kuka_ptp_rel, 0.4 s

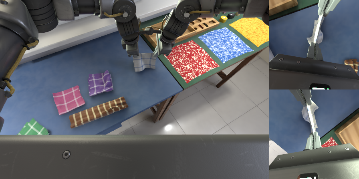R joints 96 21 -111 91 -55 0 67, 592 -108 899, 17 23 -96, 98 4 18, 3. L joints 92 3 -103 79 -66 -5 77, 590 -6 899, 20 -15 -97, -98 -4 -19, 3. Torso joints 734. Base. Head 0 62. Camera 115 0 1410, 47 0 -88, 0 -100 0

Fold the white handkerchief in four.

R: PTP_REL {A1 -0.90, A2 1.74, A3 0.12, A4 6.46, A5 0.54, A6 -5.78, A7 2.49}
R: GRIP(5.9)
L: PTP_REL {A1 -1.00, A2 1.20, A3 0.16, A4 6.51, A5 -0.15, A6 -4.78, A7 4.03}
L: GRIP(4.4)
